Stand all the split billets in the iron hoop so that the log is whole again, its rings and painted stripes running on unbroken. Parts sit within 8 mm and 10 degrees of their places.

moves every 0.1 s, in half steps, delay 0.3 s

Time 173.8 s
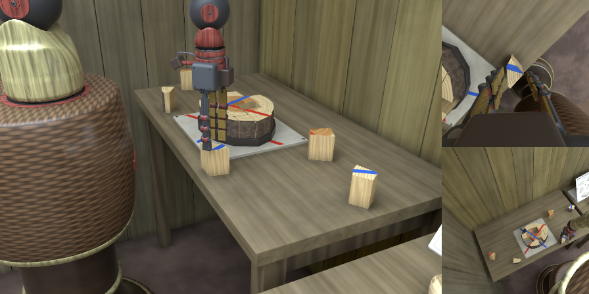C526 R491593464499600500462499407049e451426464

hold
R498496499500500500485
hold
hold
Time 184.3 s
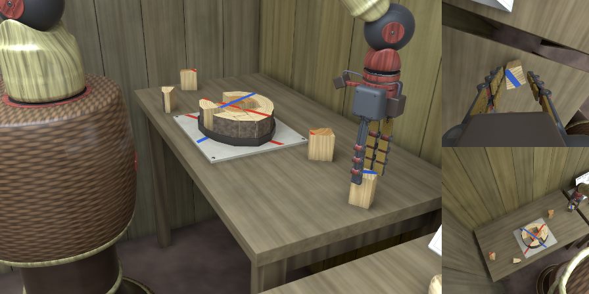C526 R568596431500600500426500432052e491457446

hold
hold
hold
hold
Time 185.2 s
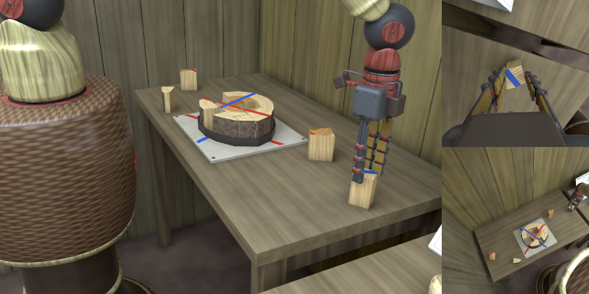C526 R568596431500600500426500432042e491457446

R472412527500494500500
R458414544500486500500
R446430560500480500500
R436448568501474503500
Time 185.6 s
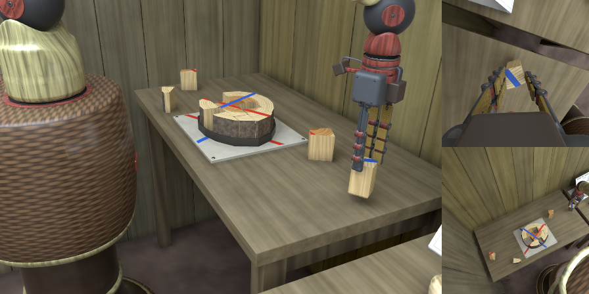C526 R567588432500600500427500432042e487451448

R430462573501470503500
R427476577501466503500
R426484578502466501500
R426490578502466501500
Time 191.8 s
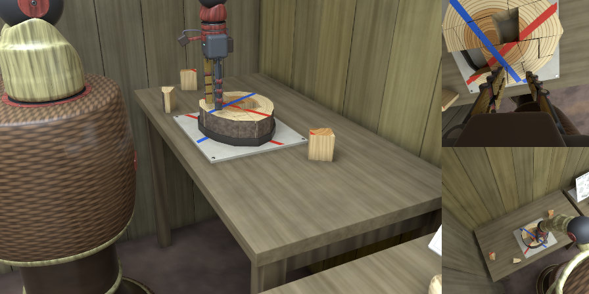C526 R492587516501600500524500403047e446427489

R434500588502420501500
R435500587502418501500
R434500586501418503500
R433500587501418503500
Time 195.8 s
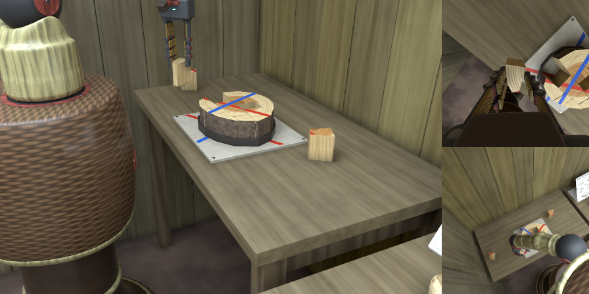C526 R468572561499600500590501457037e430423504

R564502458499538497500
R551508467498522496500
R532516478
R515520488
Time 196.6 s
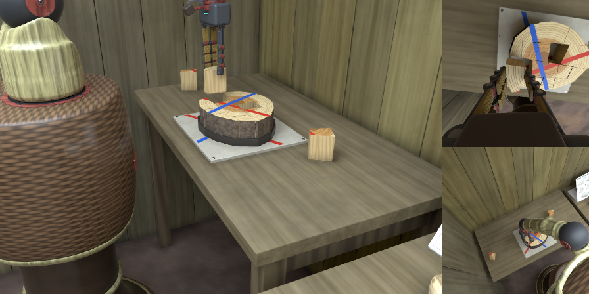C526 R493575546500600499553499415037e442426500

hold
hold
R498502499498500499500
R498508499497500498500
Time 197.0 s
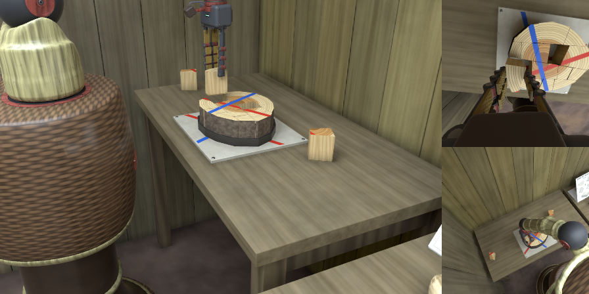C526 R494575546500600500553500415037e442426500

R497510498
R497508498498500499500
Re517500518
R499498497
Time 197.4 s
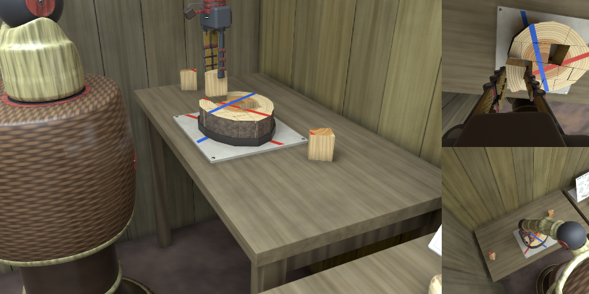C526 R494577546501600498553498415037e443427501

hold
hold
hold
hold
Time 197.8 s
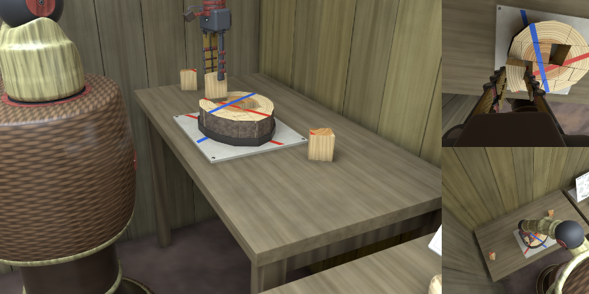C526 R493578546501600497553497415037e444427502

hold
hold
R497494498
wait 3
R499514497
R498530499
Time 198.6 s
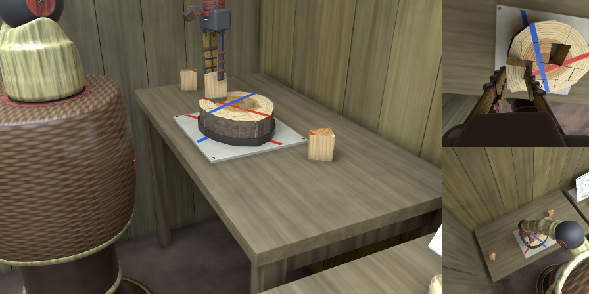C526 R493578546501600497553497415037e444427502

R498536499
R501530498
R499526494500500500500
R500524493
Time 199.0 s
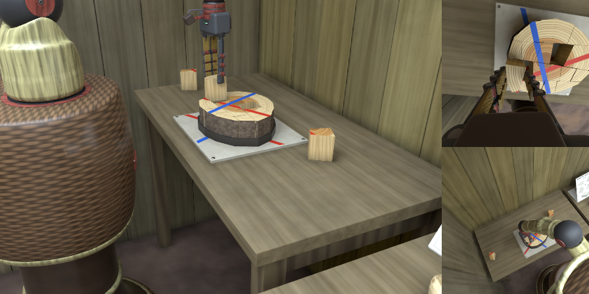C526 R493581546501600497553497415037e445429504

R499526494
R498526499
R497522501
R497518501
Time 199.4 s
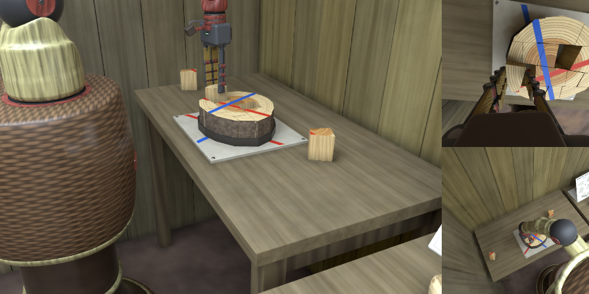C526 R494588545501600497553497415037e449432507

R498512499
R499504497
R499500497
hold
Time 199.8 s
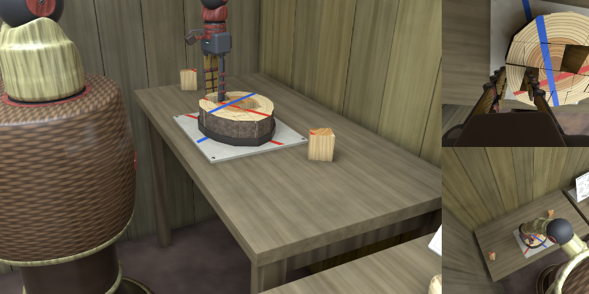C526 R493594545501600497553497415037e451436509

hold
R498498499500500500510
R498498499500500500505
hold
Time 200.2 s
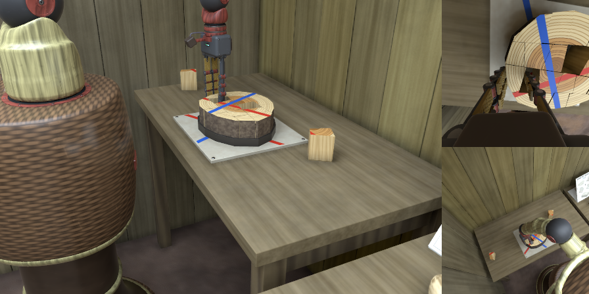C526 R493595545500600497553497415037e452437510

hold
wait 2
R498484496
R498460496
R511444488500498500500
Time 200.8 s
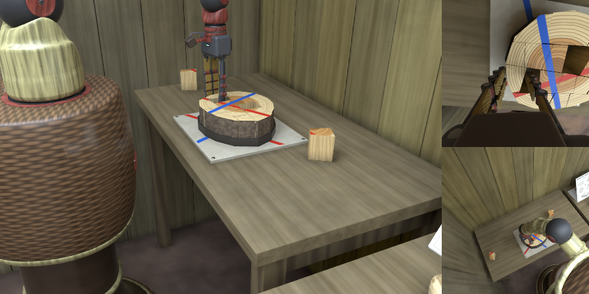C526 R493596546500600497553497415042e452437510

R532442466500494500500
R554458444500488500524
R573480431500478500500
R580496423500468500500
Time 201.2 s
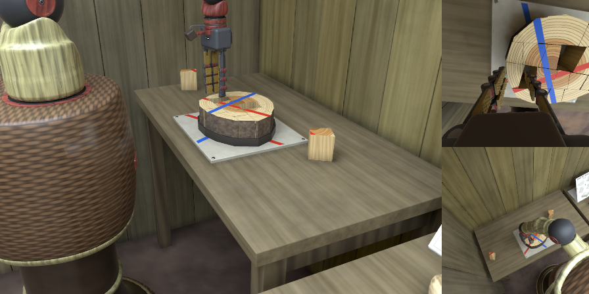C526 R494589545501600497553497415042e449433507

R581502422500464500500
R581500422500462500500
R579498421498462499500
R581498422498462499500
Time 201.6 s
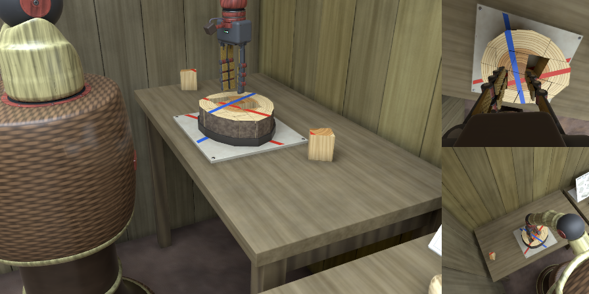C526 R508584531500600498566498425043e454431498

R581500422500460500500
R582500420501460498500
R582500420501462498500
R580498423499464497500
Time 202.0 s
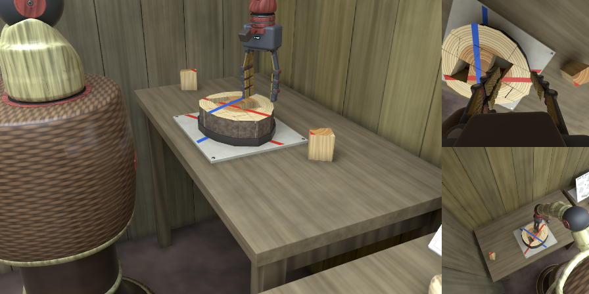C526 R526584514500600499584499446066e464434489

R579498425498466499500
R573500431500474500500
R563504438501484498500
R545508453499492497500
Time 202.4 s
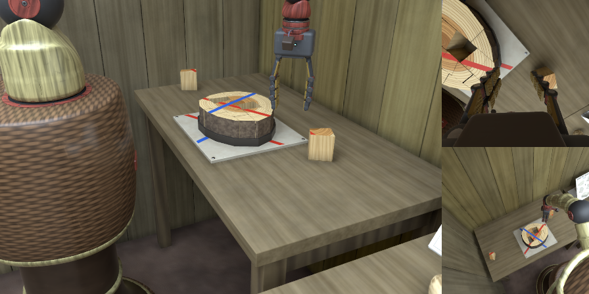C526 R543585497500600500596500472066e473438481

R526516472
R511516488
R502508497
hold
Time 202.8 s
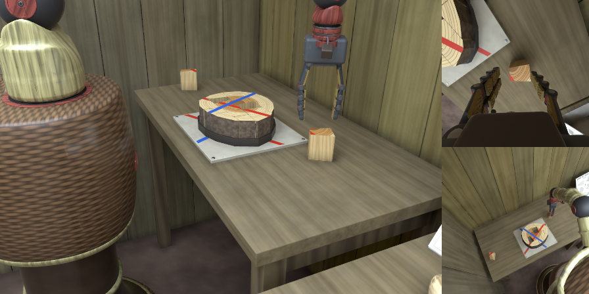C526 R557586484500600501599501485066e481444474

hold
hold
hold
hold
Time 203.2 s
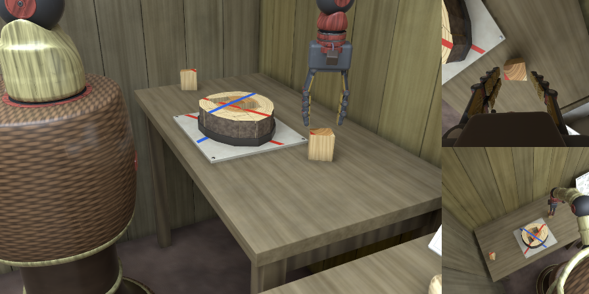C526 R558589483500600500599500486066e483446474

R498498499
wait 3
R498514499
R497532501
R497536501
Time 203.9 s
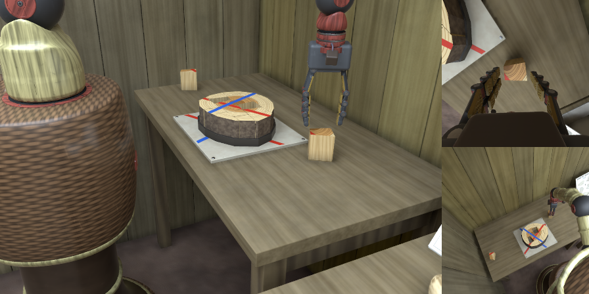C526 R558589483500600500599500485066e483446474

R500524500
R499510497
hold
hold
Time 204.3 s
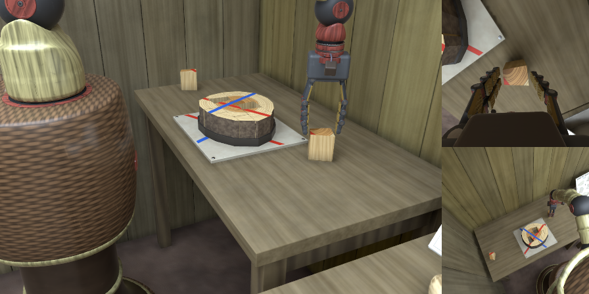C526 R558595483500600500599500485066e485449474

R498496499500500500485
hold
hold
hold
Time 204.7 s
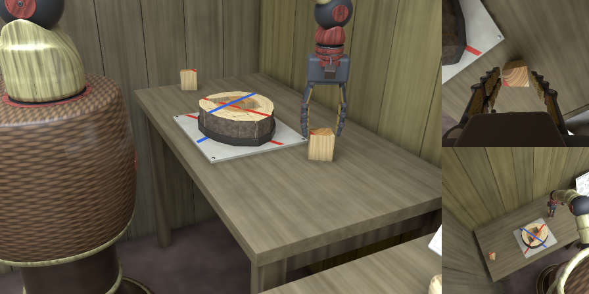C526 R558596483500600500599500485066e486450474

R498496499
hold
hold
hold
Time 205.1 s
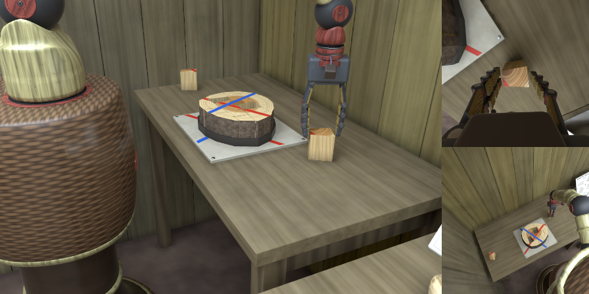C526 R558597483500600500599500485062e486450474

R498492499
R498472499500500500495
R496446502
R486418510501494498500
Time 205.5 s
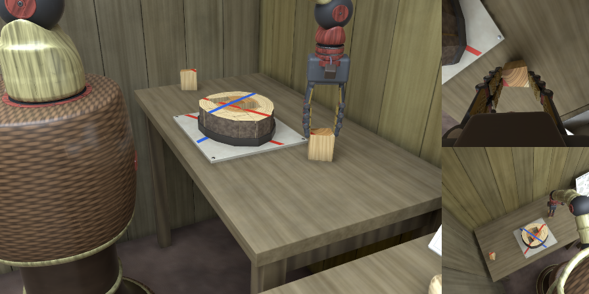C526 R558597483500600500599500485055e486450474

R474404521500488500500
R456410538500482500500
R440426554499476502500
R427450567499474502500
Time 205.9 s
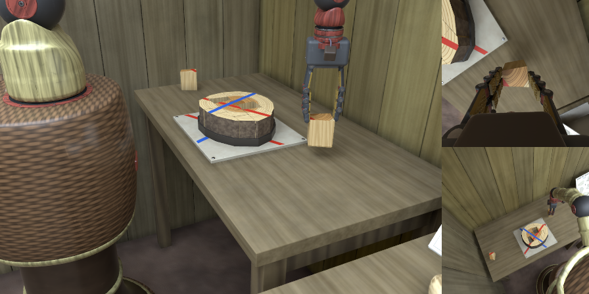C526 R556584485501600500599499488055e481444474

R422468573502472501500
R417484575502472501500
R417490575502472501500
R417496575501472503500
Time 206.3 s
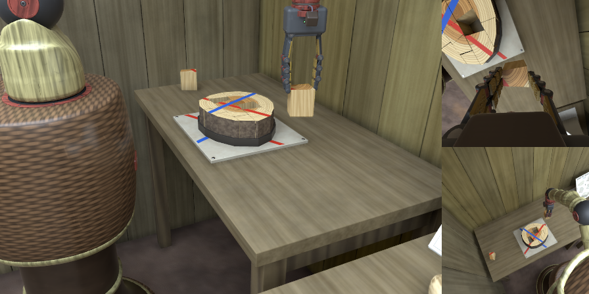C526 R544571497501600499600499505055e467432478

R421498572501474503500
R429502563502482501500
R442506551502490501500
R463514531
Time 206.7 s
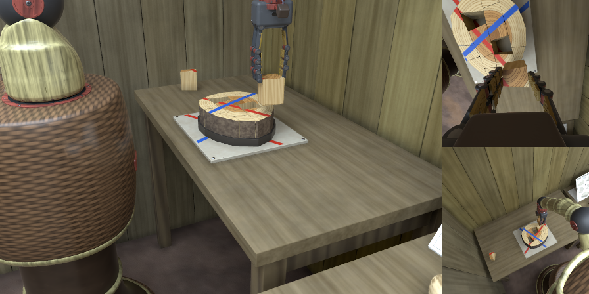C526 R527570514501600499597499526055e457427485

R482520517
R492516504
hold
hold
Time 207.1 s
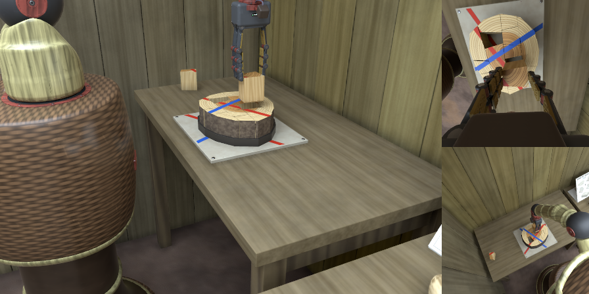C526 R516572524500600500595500532055e452426490

hold
hold
hold
R498502499
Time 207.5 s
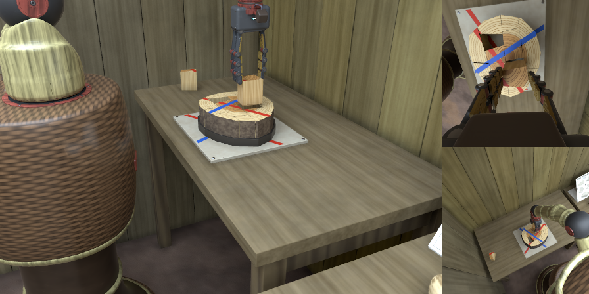C526 R516574524500600500595500532055e453427491

R498506499
R499510497
R499508497
R498504496
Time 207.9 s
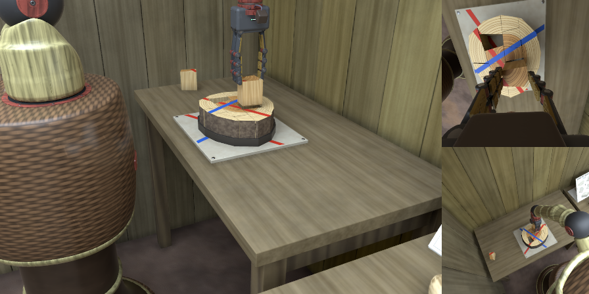C526 R516575525500600500595500532055e453427491

hold
hold
hold
R498512499
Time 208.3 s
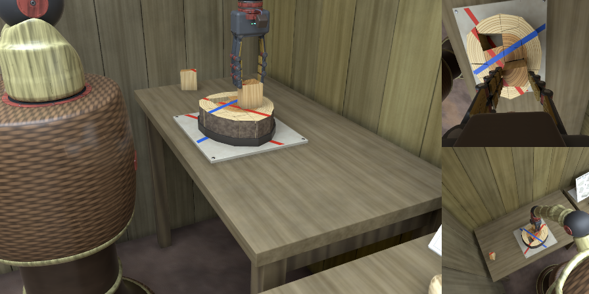C526 R516577524500600500595500532055e454428492

R498528499
R498538499
R500538500
R498538496
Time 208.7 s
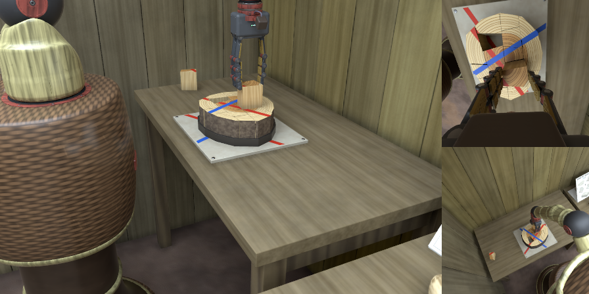C526 R516579524500600500595500532055e455429492

R498534496
R499522497
R498510499
R498504499
